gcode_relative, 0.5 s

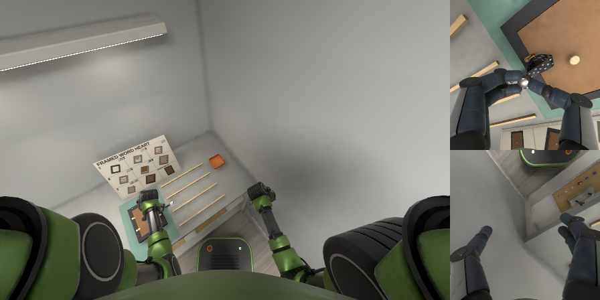R 368 -218 110, 9 2 -100, -6 100 2, 111, tips 0 -65 146, 12 64 147, -12 63 146. L 331 407 62, -1 -14 -99, 0 99 -14, 7, tips 0 12 127, 12 -12 131, -12 -11 130. Base. Head 0 55. Camera 103 0 1018, 57 0 -82, 0 -100 0

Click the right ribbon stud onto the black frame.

T1 G91 G1 X0.4 Y0.0 Z-0.1
T2 G91 G1 X85.5 Y30.9 Z-15.2 A-0.2 B0.4 C-3.5 S0.0
